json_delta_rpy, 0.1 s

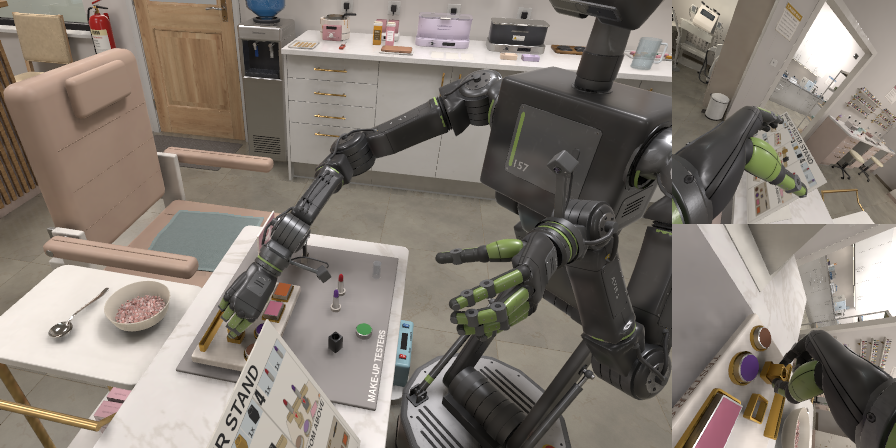R 673 -213 62, 40 -33 -85, 71 71 6, 9, tips 15 29 124, 15 63 125, 6 44 67, -10 42 60, -21 40 54. L 506 151 379, 79 -54 -29, -60 -78 -17, 96, tips 15 12 123, 21 -106 124, 4 -106 125, -13 -107 122, -28 -104 102. Base. Camera 860 415 738, -47 -69 -56, -84 55 2

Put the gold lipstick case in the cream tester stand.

{"right": {"grip": 0.12, "thumb": {"thumb_x": 0.0, "thumb_y": -2.0, "thumb_z": -0.1}, "index": {"index_x": -0.1, "index_y": 2.2, "index_z": -0.1}}}
